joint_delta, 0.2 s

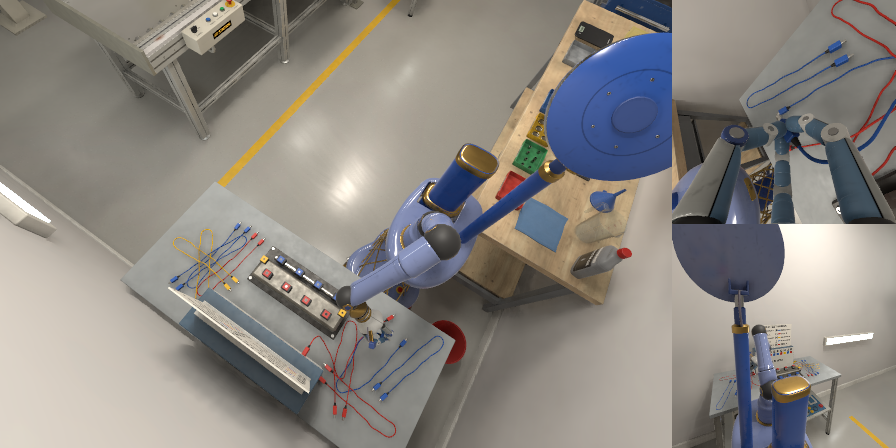R joints -6 29 -29 110 57 77 25, 479 52 174, 2 70 -71, 23 -69 -68, 4, tips 0 -5 143, 12 4 145, -12 4 145. Torso joints 560. Base. Camera 660 -134 1315, -35 -15 -92, -54 84 7

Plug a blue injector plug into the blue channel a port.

R517464481538559469558516t500514491i467488475m532488475 B500500500
